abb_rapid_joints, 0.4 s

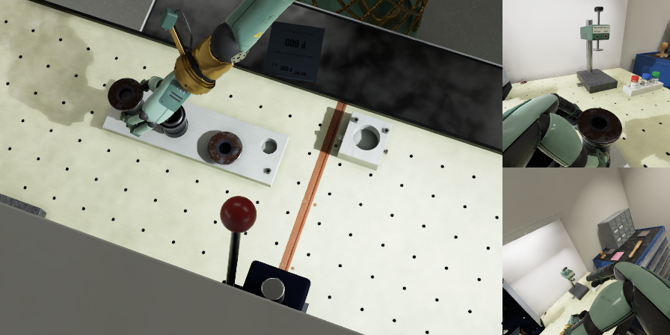R joints 158 18 78 114 83 46 -14, 339 113 439, 23 90 -36, 96 -28 -9, 81, tips 13 -10 103, 18 89 104, 3 90 105. L joints 101 34 17 62 -39 11 61, 589 309 63, 48 -49 -73, -71 -70 0, 32, tips 13 -12 104, 17 -58 105, 3 -56 105. Torso joints 773. Camera 573 786 1182, -9 -27 -96, -91 42 -3
T_ROB_R: MoveAbsJ [158.5,18.0,78.2,114.2,82.6,45.6,-13.9], vmax, fine, tool0;
T_ROB_R: g_MoveTo 80.6;
T_ROB_R: Set_thumb [12.6,-10.3,103.3];
T_ROB_R: Set_index [17.8,89.0,104.3];
T_ROB_R: Set_middle [3.4,89.6,105.3];
T_ROB_L: MoveAbsJ [101.3,33.6,17.2,62.1,-38.6,11.0,60.5], vmax, fine, tool0;
T_ROB_L: g_MoveTo 32.0;
T_ROB_L: Set_thumb [12.9,-12.4,104.4];
T_ROB_L: Set_index [16.9,-57.8,105.4];
T_ROB_L: Set_middle [3.0,-56.2,104.9];
Set_torso [772.8];

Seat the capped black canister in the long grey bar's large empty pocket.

T_ROB_R: MoveAbsJ [158.5,18.1,78.2,114.4,82.6,45.6,-13.8], vmax, fine, tool0;
T_ROB_L: MoveAbsJ [101.6,33.8,17.2,62.2,-38.8,10.7,60.5], vmax, fine, tool0;
T_ROB_L: g_MoveTo 17.3;
T_ROB_L: Set_thumb [14.6,-31.8,100.5];
T_ROB_L: Set_index [16.7,-44.7,101.5];
T_ROB_L: Set_middle [3.4,-50.7,103.0];
